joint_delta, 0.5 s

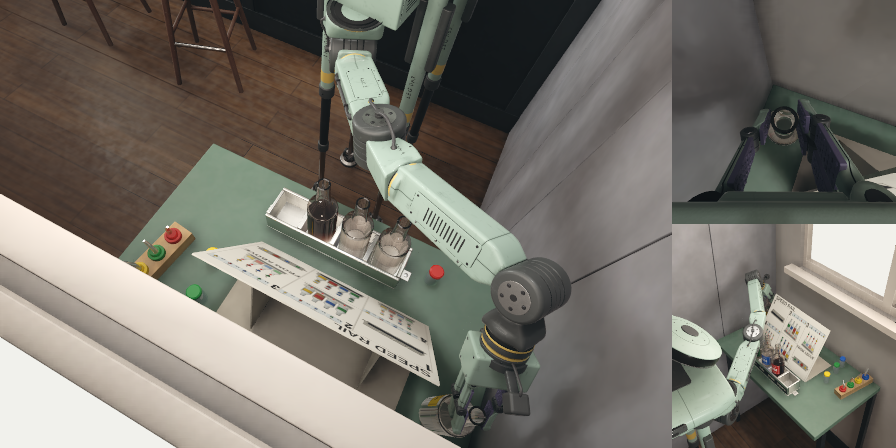R joints -32 106 -82 31 -110 80 38, 804 569 200, 52 24 -82, 43 -90 0, 33. Torso joints 574. Base. Camera 932 362 847, -40 -20 -90, -54 84 5

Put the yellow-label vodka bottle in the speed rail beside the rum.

R509499500518499498511467 B500500500
